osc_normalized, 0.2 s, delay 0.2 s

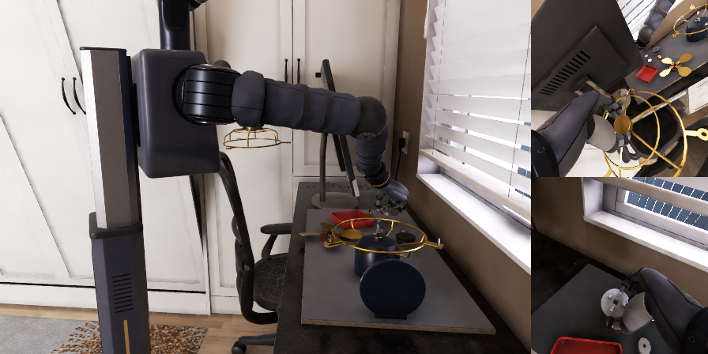R 740 -36 63, 16 37 -92, 91 -41 0, 36, tips 15 11 124, 15 80 125, 6 45 63, -10 43 56, -22 42 51. L 405 322 325, 0 0 -100, -87 49 1, 33, tips 15 -24 124, 23 -71 126, 7 -72 125, -10 -43 56, -22 -42 51. Base. Camera -117 -932 454, 41 89 -23, 91 -42 -2

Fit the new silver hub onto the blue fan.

[-0.167, -0.156, 0.163, 0.003, -0.005, -0.001, 0.55, 0.000, 0.000, 0.000, 0.000, 0.000, 0.000, 0.000, 0.000, 0.000, 0.000, 0.000, 0.000, 0.000, 0.000, 0.000, 0.000, 0.000, 0.000, 0.000, 0.000, 0.000, 0.62, 0.000, 0.000, 0.000, 0.000, 0.000, 0.000, 0.000, 0.000, 0.000, 0.000, 0.000, 0.000, 0.000, 0.000, 0.000, 0.000, 0.000, 0.000]
